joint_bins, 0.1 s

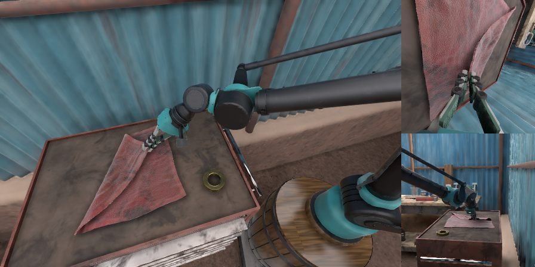R joints -67 15 116 28 53 48, 408 663 54, -11 70 -71, -11 70 71, 5. Camera 62 498 537, 63 -3 -78, -5 -100 0

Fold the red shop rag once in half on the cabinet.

134 129 128 137 135 112 16
